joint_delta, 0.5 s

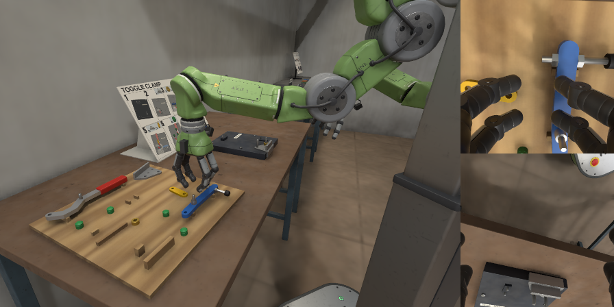R joints -5 -46 60 96 155 123 -8, 370 -97 111, 15 31 -94, -91 42 0, 126, tips 18 -74 147, 18 74 147, -18 74 147, -18 -74 147. L joints 58 -42 73 68 43 -123 23, 245 460 57, 0 -1 -100, -78 -63 1, 29, tips 19 22 146, 18 -23 146, -18 -21 146, -18 22 147. Torso joints 802. Base. Camera -330 617 391, 84 -38 -39, -40 -91 1

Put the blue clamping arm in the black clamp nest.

L516428505566491506474499t500500500i500500500m500500500r500500500 B500500500
